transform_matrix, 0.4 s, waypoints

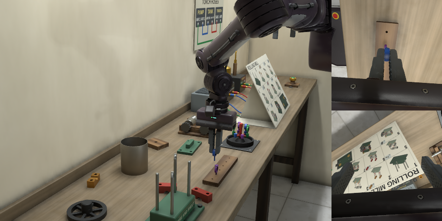R 447 -212 399, 0 0 -100, 0 100 0, 110. L 227 401 108, 0 0 -100, 90 44 0, 8. Base. Camera -541 1198 554, 75 -59 -28, -62 -79 1
right matrix: -1.000 0.001 -0.002 0.447 0.001 1.000 -0.002 -0.212 0.002 -0.002 -1.000 0.399; gripper: 0.110
left matrix: -0.441 0.897 0.004 0.227 0.897 0.441 -0.002 0.401 -0.003 0.003 -1.000 0.108; gripper: 0.008
base: 0.000 0.000 0.000

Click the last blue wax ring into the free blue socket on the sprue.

right matrix: -1.000 0.001 -0.003 0.449 0.001 1.000 -0.001 -0.212 0.003 -0.001 -1.000 0.398
left matrix: -0.441 0.898 -0.001 0.271 0.898 0.441 0.000 0.327 0.001 -0.001 -1.000 0.138; gripper: 0.000
